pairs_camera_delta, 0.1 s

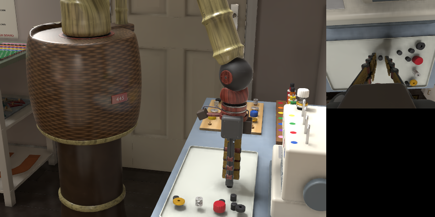R 179 177 1185, 0 94 34, -24 33 -91, 28. Base. Camera 608, -1 -94 -34

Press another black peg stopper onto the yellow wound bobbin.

position x=-1 y=+9 z=+3 grip=-13 | base forward=+0 left=+0 turn_left=+0.0
